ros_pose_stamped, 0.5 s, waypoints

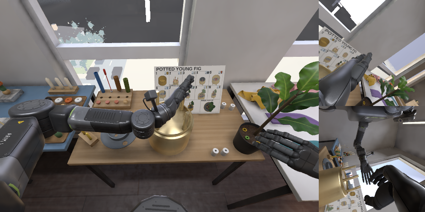R 288 -302 299, 75 51 -42, -15 75 64, 39, tips 14 20 124, 21 74 125, 4 74 126, -12 74 121, -28 76 109. L 421 -129 368, 4 -100 0, -100 -4 0, 30, tips 55 -104 74, 26 -144 97, 5 -153 102, -17 -145 98, -40 -123 85. Base. Head 3 46. Camera 84 1 684, 67 4 -74, 5 -100 0
right_pose: {position: {x: 0.2882, y: -0.3024, z: 0.2994}, orientation: {x: 0.079, y: 0.839, z: 0.345, w: 0.413}}
right_gripper: {position: 0.0394}
right_thumb: {thumb_x: 0.0144, thumb_y: 0.0198, thumb_z: 0.1241}
right_index: {index_x: 0.0211, index_y: 0.0740, index_z: 0.1253}
right_middle: {middle_x: 0.0036, middle_y: 0.0743, middle_z: 0.1255}
right_ring: {ring_x: -0.0122, ring_y: 0.0744, ring_z: 0.1212}
right_little: {little_x: -0.0280, little_y: 0.0764, little_z: 0.1095}
left_pose: {position: {x: 0.4212, y: -0.1285, z: 0.3677}, orientation: {x: 0.509, y: -0.490, z: 0.509, w: 0.492}}
left_gripper: {position: 0.0298}
left_thumb: {thumb_x: 0.0554, thumb_y: -0.1035, thumb_z: 0.0742}
left_index: {index_x: 0.0264, index_y: -0.1435, index_z: 0.0968}
left_middle: {middle_x: 0.0046, middle_y: -0.1532, middle_z: 0.1017}
left_ring: {ring_x: -0.0173, ring_y: -0.1449, ring_z: 0.0976}
left_little: {little_x: -0.0399, little_y: -0.1230, little_z: 0.0850}
base: {forward: 0.0000, left: 0.0000, turn_left: 0.000}
head: {pan: 0.052, tilt: 0.803}

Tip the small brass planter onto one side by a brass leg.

right_pose: {position: {x: 0.2872, y: -0.3012, z: 0.3000}, orientation: {x: 0.078, y: 0.839, z: 0.345, w: 0.413}}
right_gripper: {position: 0.0406}
right_thumb: {thumb_x: 0.0144, thumb_y: 0.0199, thumb_z: 0.1241}
right_index: {index_x: 0.0203, index_y: 0.0743, index_z: 0.1252}
right_ring: {ring_x: -0.0122, ring_y: 0.0739, ring_z: 0.1212}
right_little: {little_x: -0.0282, little_y: 0.0759, little_z: 0.1097}
left_pose: {position: {x: 0.4233, y: -0.1366, z: 0.3671}, orientation: {x: 0.512, y: -0.487, z: 0.510, w: 0.490}}
left_gripper: {position: 0.0296}
left_index: {index_x: 0.0265, index_y: -0.1420, index_z: 0.0983}
left_middle: {middle_x: 0.0048, middle_y: -0.1530, middle_z: 0.1015}
left_ring: {ring_x: -0.0174, ring_y: -0.1458, ring_z: 0.0968}
left_little: {little_x: -0.0400, little_y: -0.1230, little_z: 0.0850}
base: {forward: 0.0002, left: -0.0004, turn_left: 0.000}
head: {pan: 0.046, tilt: 0.805}
